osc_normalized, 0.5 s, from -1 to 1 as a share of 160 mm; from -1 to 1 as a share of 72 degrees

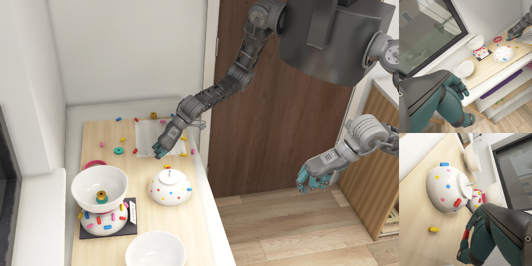R 518 -362 82, 22 -54 -81, 92 38 0, 11, tips 17 28 106, 18 64 108, 7 44 66, -10 41 59. L 518 242 314, 0 0 -100, -77 64 0, 40, tips 15 -19 125, 23 -74 125, 6 -74 125, -10 -40 66. Base. Camera 1408 492 1183, -62 -46 -63, -62 78 4

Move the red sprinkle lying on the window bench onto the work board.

[0.391, -0.272, -0.275, -0.232, -0.089, -0.027, 0.85, 0.000, 0.000, 0.000, 0.000, 0.000, 0.000, 0.000, 0.000, 0.000, 0.000, 0.000, 0.000, 0.000, 0.000, 0.000, 0.000, 0.000, 0.000, 0.17, 0.000, 0.000, 0.000, 0.000, 0.000, 0.000, 0.000, 0.000, 0.000, 0.000, 0.000, 0.000, 0.000, 0.000, 0.000]
